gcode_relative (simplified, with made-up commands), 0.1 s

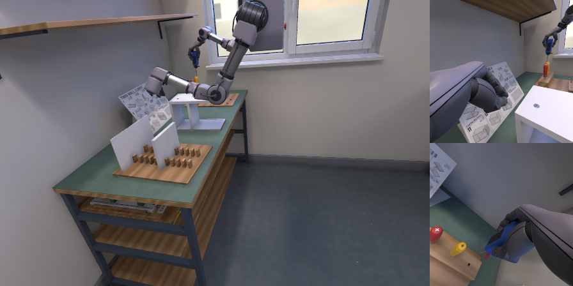R 605 -560 1142, 10 -8 -99, 99 5 9, 35, tips 15 21 124, 23 72 125, 5 72 125, -13 71 122, -32 67 109. L 583 98 1057, -2 -66 -75, -76 50 -42, 0, tips 14 -38 123, 20 -48 125, 5 -50 124, -11 -51 122, -37 -88 109. Base. Camera -107 1310 1417, 28 -84 -47, -96 -26 -11

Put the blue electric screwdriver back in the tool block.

T1 G91 G1 X-1.1 Y-7.8 Z-15.3 A1.4 B1.6 C0.9 S20.3
